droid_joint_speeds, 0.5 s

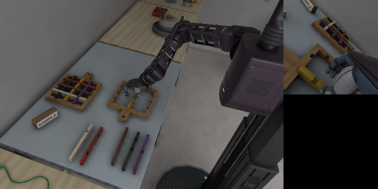R joints 71 39 -106 112 24 -72 98, 480 -105 903, 1 -2 -100, 100 -10 1, 26, tips 12 20 105, 20 59 106, 5 58 106, -9 34 53, -18 32 50. Torso joints 759. Base. Camera 309 688 1653, 11 -73 -67, -96 -24 10

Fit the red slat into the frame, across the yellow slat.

[0.33, -0.96, -0.30, -0.83, 0.44, 0.01, -0.01, 0.69, 0.000, 0.000, 0.000, 0.000, 0.000, 0.000, 0.000, 0.000, 0.000, 0.000, 0.000, 0.003, 0.000, 0.000, 0.000, -0.001, 0.000, 0.000, 0.000]
